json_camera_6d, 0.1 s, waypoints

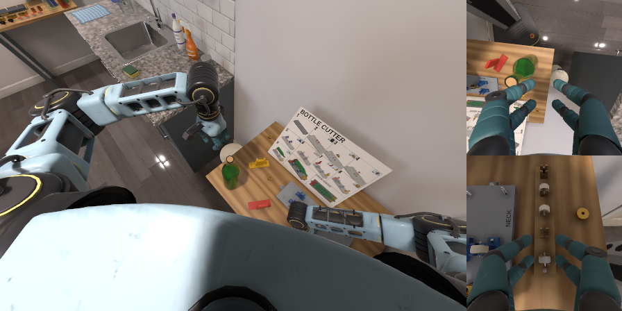R 300 364 661, 35 73 58, -75 59 -29, 33, tips 19 -25 131, 19 24 131, -19 25 131, -19 -25 131. L -64 -53 530, 0 44 90, -73 -61 30, 26, tips 18 21 131, 19 -21 131, -19 -21 131, -19 20 131. Base. Camera 804, 0 -45 -89
{"right": {"position": [0.300, 0.364, 0.661], "rotation": [0.558, 0.337, -0.758, -0.752, 0.591, -0.291], "gripper": 0.033, "thumb": [0.019, -0.025, 0.131], "index": [0.019, 0.024, 0.131], "middle": [-0.019, 0.025, 0.131], "ring": [-0.019, -0.025, 0.131]}, "left": {"position": [-0.064, -0.053, 0.530], "rotation": [-0.682, 0.657, -0.323, -0.732, -0.613, 0.297], "gripper": 0.026, "thumb": [0.018, 0.021, 0.131], "index": [0.019, -0.021, 0.131], "middle": [-0.019, -0.021, 0.131], "ring": [-0.019, 0.020, 0.131]}, "base": [0.000, 0.000, 0.000]}

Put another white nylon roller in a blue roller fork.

{"right": {"position": [0.299, 0.371, 0.673], "rotation": [0.568, 0.333, -0.753, -0.743, 0.600, -0.295], "gripper": 0.034, "thumb": [0.019, -0.025, 0.131], "index": [0.019, 0.024, 0.131], "middle": [-0.019, 0.025, 0.131], "ring": [-0.019, -0.025, 0.131]}, "left": {"position": [-0.064, -0.053, 0.530], "rotation": [-0.680, 0.662, -0.315, -0.733, -0.611, 0.298], "gripper": 0.026, "thumb": [0.018, 0.021, 0.132], "index": [0.019, -0.021, 0.131], "middle": [-0.019, -0.022, 0.131], "ring": [-0.019, 0.021, 0.131]}, "base": [0.000, 0.000, 0.000]}
